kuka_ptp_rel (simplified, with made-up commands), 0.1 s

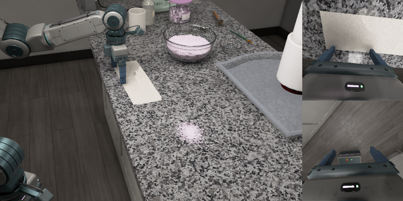R joints 42 -13 66 -11 -108 6, 700 -106 877, 0 0 -100, 0 -100 0, 110. L joints 45 26 62 19 -109 24, 684 504 923, 0 0 -100, 60 -80 0, 110. Torso joints 779. Camera 1080 -415 1528, -23 77 -59, 96 29 2

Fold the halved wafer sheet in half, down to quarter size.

R: PTP_REL {A1 -0.08, A2 0.03, A3 0.21, A4 0.04, A5 -0.08, A6 -0.05}
L: PTP_REL {A1 0.67, A2 -0.35, A3 -0.21, A4 -0.46, A5 -0.36, A6 0.03}
